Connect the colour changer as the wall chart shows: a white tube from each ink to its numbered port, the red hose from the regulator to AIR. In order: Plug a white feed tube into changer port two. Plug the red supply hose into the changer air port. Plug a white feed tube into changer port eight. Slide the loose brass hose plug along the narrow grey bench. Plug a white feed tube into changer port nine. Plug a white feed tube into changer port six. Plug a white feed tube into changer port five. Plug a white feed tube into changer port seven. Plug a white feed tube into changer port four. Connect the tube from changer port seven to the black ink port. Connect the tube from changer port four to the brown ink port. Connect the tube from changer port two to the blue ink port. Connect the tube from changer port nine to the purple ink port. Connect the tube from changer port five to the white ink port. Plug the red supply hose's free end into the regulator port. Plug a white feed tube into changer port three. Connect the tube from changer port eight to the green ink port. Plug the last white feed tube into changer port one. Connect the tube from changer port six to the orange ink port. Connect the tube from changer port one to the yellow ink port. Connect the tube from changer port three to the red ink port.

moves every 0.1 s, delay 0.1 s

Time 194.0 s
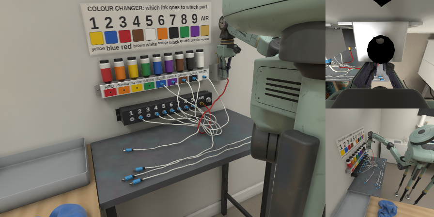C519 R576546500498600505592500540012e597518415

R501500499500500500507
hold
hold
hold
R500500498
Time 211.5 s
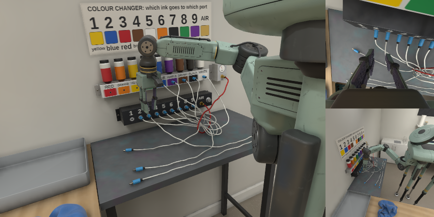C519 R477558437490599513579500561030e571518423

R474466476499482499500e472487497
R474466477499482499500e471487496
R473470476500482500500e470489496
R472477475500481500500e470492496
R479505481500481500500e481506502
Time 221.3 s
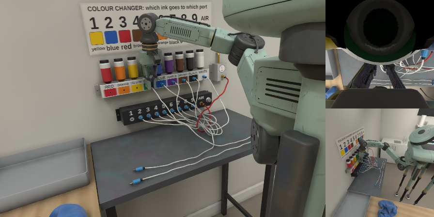C519 R483542456492598517591500540016e569512421

hold
hold
hold
R501495497500500500505
R503489493
R506481483500495500500
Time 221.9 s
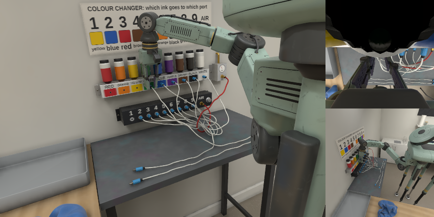C519 R483541456492598516592500540029e569512421

R509477474500490499500
R506483463500485499500e512493494
R500493455499482499500e510497497
R496501452499480499500e506501500
R494505452499480499500e502504502
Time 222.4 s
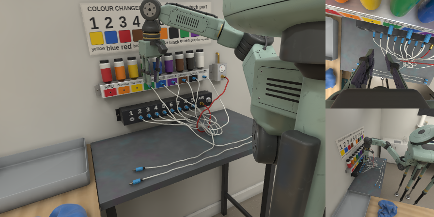C519 R484534436489598514578500563030e574509418

R492508451499480499500e499506503
R491509451498480500500e495506504
R491510451498480500500
R491511451499480499500
R491512452499480499500
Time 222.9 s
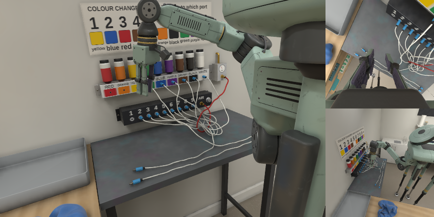C519 R481538413486599509554500584030e573511420

R491514452499480499500e485505505
R492515453499480499500e484505504
R492517454499480499500e481505504
R493521456499480499500
R493526459499480500500
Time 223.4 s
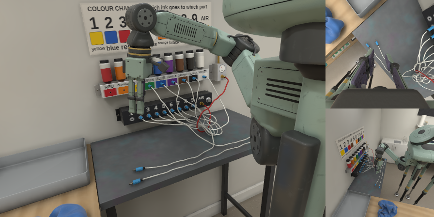C519 R476545389486599504521499598030e564513422

R494534466499480500500
R496540475499480499500
R498545484499480499500e489526509
R498547492499481500500
R500548497500481500500
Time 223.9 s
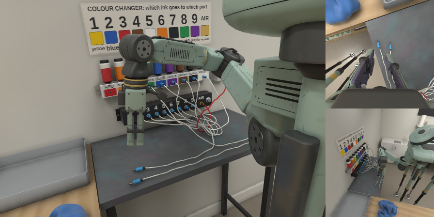C519 R474565375487599498485500599030e555523426

R500546499500482499500
R500539500500485499500e500525506
R500532500500488500500e502519504
R501522500
R500515500
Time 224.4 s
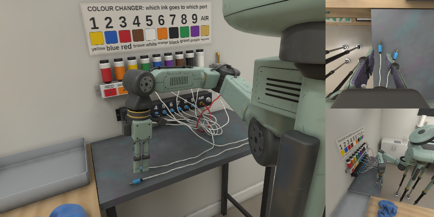C519 R474586374488599494458500591030e554538430

R500507501500500500500
hold
hold
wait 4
R500505500500500500488
R500511500
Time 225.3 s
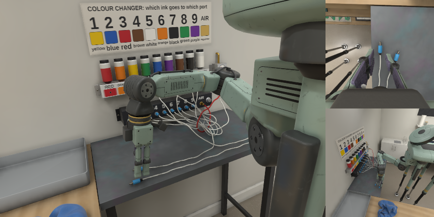C519 R474589375488599494458500591030e554540430

R500518500
R500519500
R500517500
R500511500
R500506500
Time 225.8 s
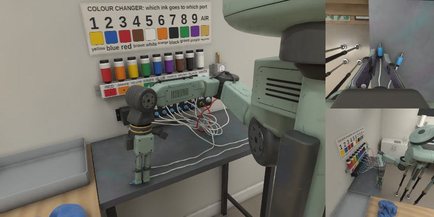C519 R474597375488599494458500591018e554545431

hold
R500501500500500500482
hold
hold
hold
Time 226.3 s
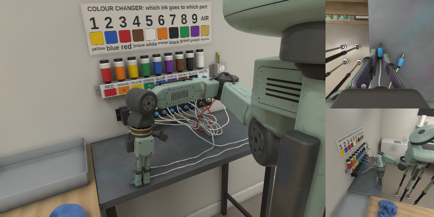C519 R474598375489599494458500591013e554545431

hold
hold
hold
hold
R502495501
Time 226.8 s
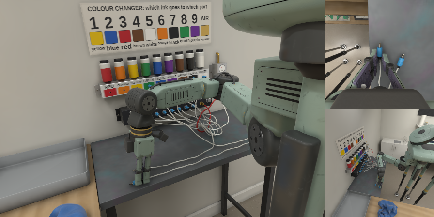C519 R474598375488599494458500591011e554545431

R505487503500501500500
R511474505500505500500e514484499
R516464507500510500500e519477497
R519455508500515500500e523474496
R520450509500518500500e524473494
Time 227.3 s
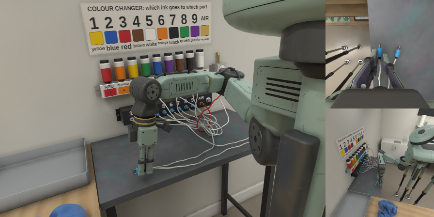C519 R478588377487599495465500594011e559540430

R520450509500519500500e524471492
R520450510500520499500e524471491
R521449510499521499500e524471489
R521449510499521500500e524473487
R520450512500520500500e523473485
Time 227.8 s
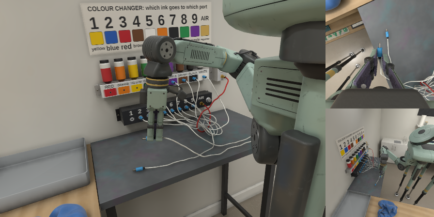C519 R490559382486599500502500600011e575522424

R518452516500520500500e521474484
R508465528500520499500e515481488
R496481540500520500500e508488492
R485501547500521500500e501495497
R478514548501521500500e495498501
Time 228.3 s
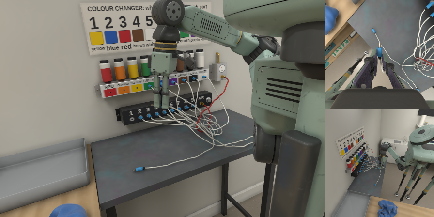C519 R494542396487599505537501593011e582514419

R474522546501520500500e489500503
R473525543501520501500e486501504
R472528540501520501500e483502505
R470529537502520501500e478505507
R467533534502521501500e470519513
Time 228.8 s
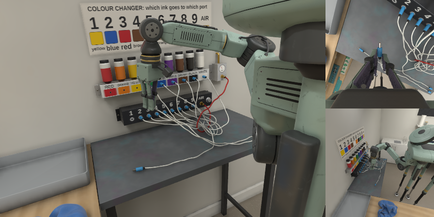C519 R482552416489599508565500576011e576514421

R466536529501520501500e467524514
R468537527501520501500e469519510
R473534526501518501500e475511505
R480529525501514501500
R487522522501510501500
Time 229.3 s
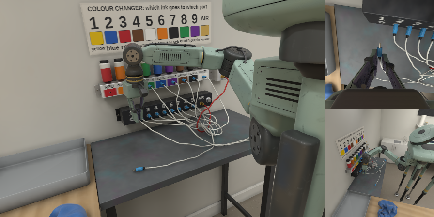C519 R466571433494599513589500546011e558524426

R492513517
R494506511
R496502506
hold
R500500500
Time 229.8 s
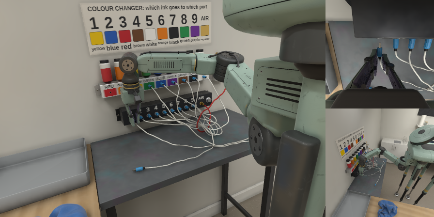C519 R462576440494599514591500540011e556526427

hold
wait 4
R499500502
R498501504
R497501506
R497500506
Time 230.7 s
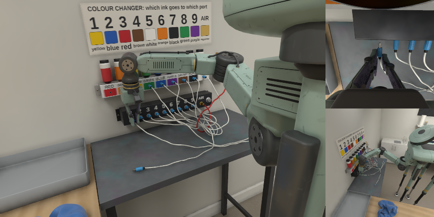C519 R462576441494599514591500541011e555526427

R497500506
R497500505
R498500504
hold
hold
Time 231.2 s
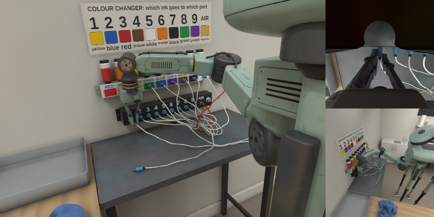C519 R461576443494599514591500540011e554527427

R498500505501501501500
R497500508502501501500
R496500508
R496500509
hold
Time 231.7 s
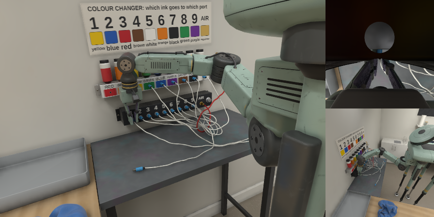C519 R460576444494599514592500540011e553527427

R498500506
hold
hold
R500500501
R501500498e505496499
Re504496499
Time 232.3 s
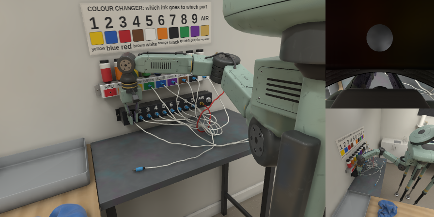C519 R460576444494599515592500540011e553527427

R501500498500500500500
hold
hold
R501500498499500500513
hold
hold
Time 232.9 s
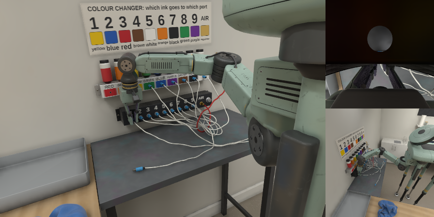C519 R460577444493599515592501540014e554526427

hold
hold
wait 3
R502495497500500500505
R503489493500499500500
R506481486500495500500
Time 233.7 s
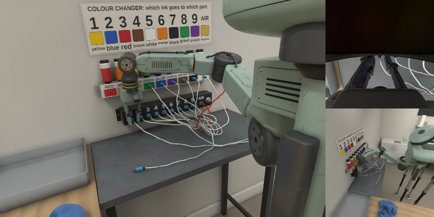C519 R461575443493599515592501540027e554526427

R509476478500491499500
R509472469500486499500e510485495
R506473464500483500500e508486495
R503474461499481500500e504488496
R502475459499481499500
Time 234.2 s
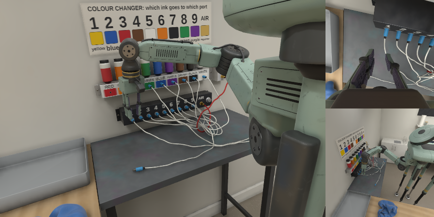C519 R464562429490599513581500559030e559520425

R501475459499481499500
R500475459499481499500
R499475460499481499500
R499475460499481499500e490489494
R500475459499481499500
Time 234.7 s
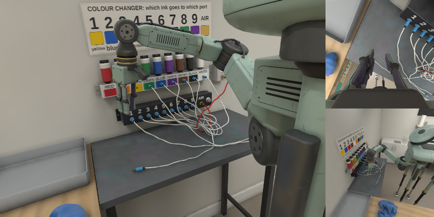C519 R464548406487599508553500585030e555515423

R500477459500482499500
R500489459499481500500
R501505462499481500500
R502525474499481499500e494514506
R501539487500482499500
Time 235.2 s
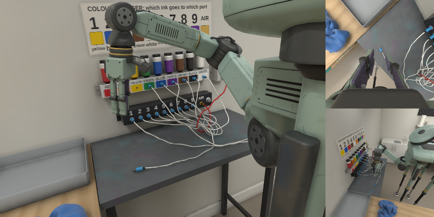C519 R465546386486599503522500598030e549515422

R502547496499481499500
R502548500499481500500
R503547502500482500500e505533511
R504548501500482499500e506530509
R507548503500485499500e510531508
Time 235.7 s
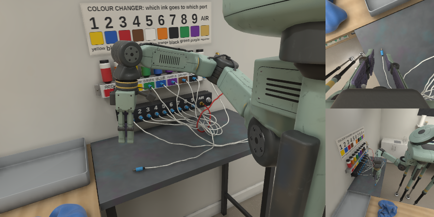C519 R466568386487599499492500600030e550529428

R511546505500489500500e516530507
R516538507500494500500
R517526507
R515515506
R511508505
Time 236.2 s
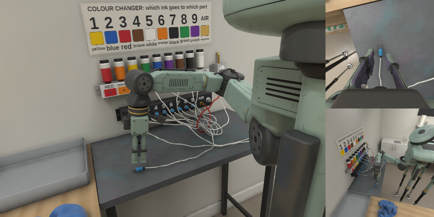C519 R473588389487599497478500598030e560544431

R505502503
hold
hold
R500500500
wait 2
R500505500500499500488
R500511500
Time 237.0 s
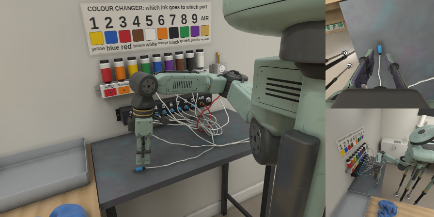C519 R474589389488599497478500598030e562544431

R500518500500499500500
R500520500500499500500
R500516500500499500500
R500511500
R500505500
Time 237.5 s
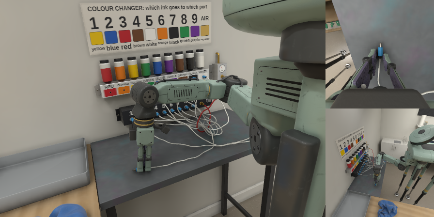C519 R474597389488599497476500597018e562549431

hold
R500501500500500500483
hold
hold
hold
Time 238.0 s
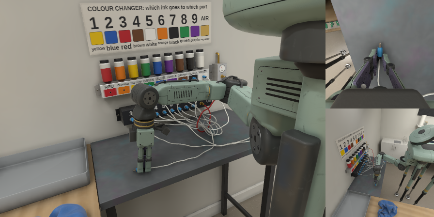C519 R474598389488599497476500597012e562550431

hold
hold
hold
hold
R498495499e498495500
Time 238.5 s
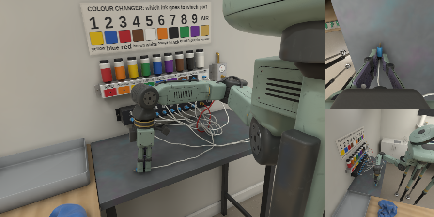C519 R474598389488599497476500597012e562550431

R495488498e495489500
R491477498500504500500
R488469498500510500500
R488465501500515500500
R489464506500518501500
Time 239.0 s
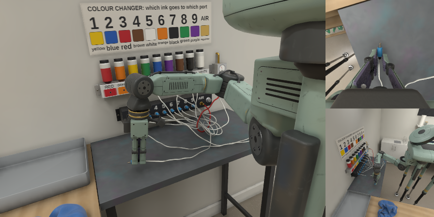C519 R470586389487599499489500599012e557541430

R490465513500519501500e496475496
R492466518500519501500e499475495
R494468521500519500500e501477495
R495470524500519500500
R496472526500519500500
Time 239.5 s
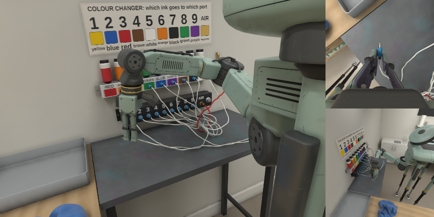C519 R466568398487599503523500597012e556529428

R496472528500520501500
R497471529501520501500
R497472528501520500500
R497472527501519500500e498478492
R496473526501519500500
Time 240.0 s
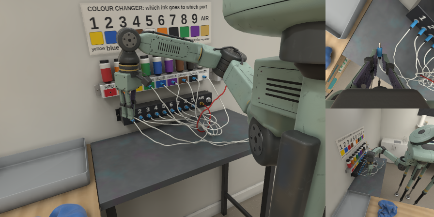C519 R465555411488599507553501585012e556523426

R497472527501519500500
R496472527501519501500
R496473528501519501500
R496476529501519500500
R494487530501519500500e489488493
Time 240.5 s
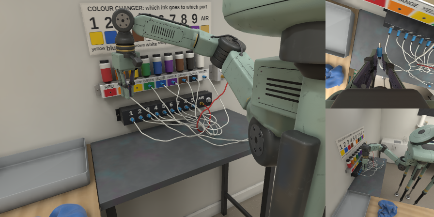C519 R463539427491599512581500559012e552512421

R492499529501517500500e489493495
R491508525501514500500
R492511520501510501500
R494509515501505501500
R496505510
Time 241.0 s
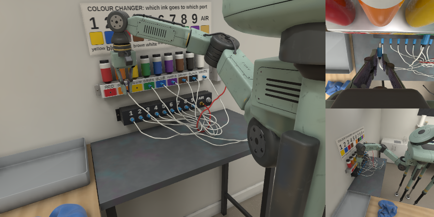C519 R459542439494599514592500540012e547512420

R497502505500500500500
hold
hold
hold
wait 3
R499499502
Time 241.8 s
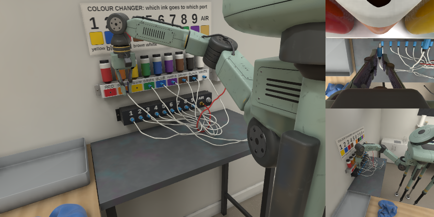C519 R458542440494599514592500540012e546512421

R498499504
R497500506
R497501506
R497500506
R497500505
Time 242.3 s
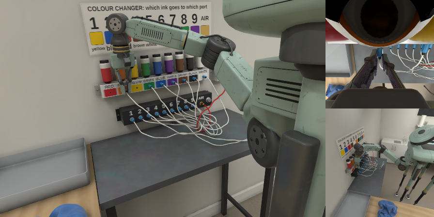C519 R457542443494599514592500540012e544513421

hold
hold
hold
R498500505502500501500
R497500508503500502500
R496499508
